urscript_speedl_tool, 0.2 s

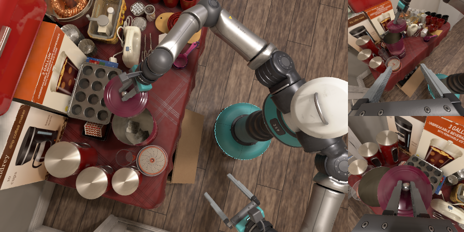R -177 799 195, -60 77 -22, -34 0 94, 22. L 137 733 -110, -49 66 58, 80 7 60, 80. Camera 1100, 0 99 15, 100 0 0

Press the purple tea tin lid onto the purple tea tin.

speedl(in_tool([0.035, -0.023, 0.037, 0.00, 0.00, 0.00]), a=5) # right
rq_move(255) # right
speedl(in_tool([0.000, 0.000, 0.000, 0.00, 0.00, 0.00]), a=5) # left
rq_move(0) # left
